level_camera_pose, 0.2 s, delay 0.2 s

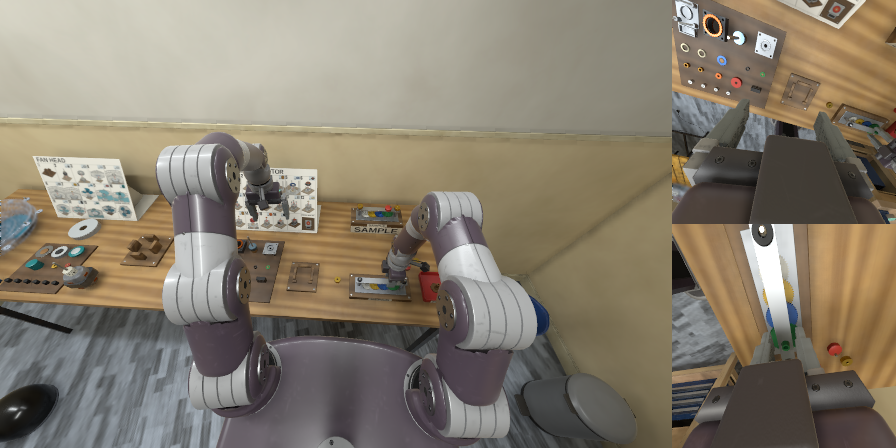R 203 776 379, 0 100 1, 4 -1 100, 32. L -216 556 504, 0 100 0, 100 0 9, 94. Base. Camera 861, 0 77 64, 100 0 0
R551694345500600501504499600032 L446639376500600500600500509094 B500500500

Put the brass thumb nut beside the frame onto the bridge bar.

R535686348500600501480499598038
